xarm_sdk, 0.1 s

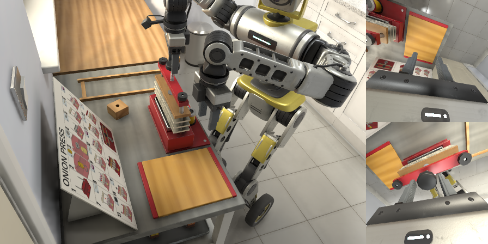R 408 -126 277, 0 0 -100, -55 -83 0, 58. L 509 125 272, -1 0 -100, 34 94 0, 48. Base. Camera 990 495 801, -54 -51 -67, -73 68 6
right.set_servo_cartesian([408.0, -125.9, 276.7, 180.0, 0.1, -33.5])
right.set_gripper_position(445)
left.set_servo_cartesian([509.1, 124.8, 271.6, 180.0, -0.4, 160.1])
left.set_gripper_position(370)
base.move(0.0, 0.0, 0.0)

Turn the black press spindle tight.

right.set_servo_cartesian([408.1, -126.0, 276.4, 180.0, 0.1, -6.5])
left.set_servo_cartesian([509.0, 124.9, 271.5, 180.0, -0.4, 160.1])
